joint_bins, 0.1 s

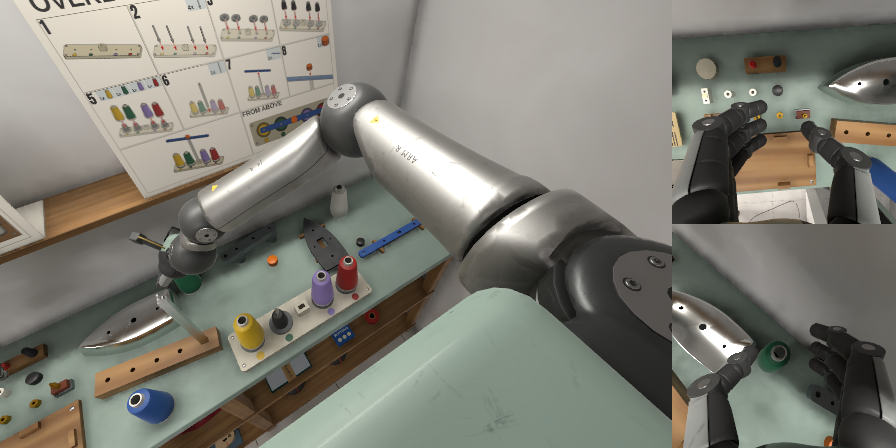R joints 87 10 -118 89 -31 -38 -161, 646 82 149, 65 29 -70, 64 -70 30, 61, tips 0 -40 145, 23 38 147, 0 38 147, -23 37 146. L joints 97 69 -118 97 -52 -6 -162, 561 440 151, 29 -4 -95, -14 -99 0, 39, tips 0 29 145, 23 -28 146, 0 -28 146, -23 -28 147. Torso joints 833. Base. Camera 120 -38 753, 53 -34 -78, -54 -84 0

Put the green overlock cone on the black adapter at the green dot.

126 127 131 118 121 145 129 122 128 128 128 128 128 128 128 128 128 128 128 128 128 128 128 128 128 128 128 81 128 128 128 128 128 128 128 128 128 128 128 128 128 128 128 128
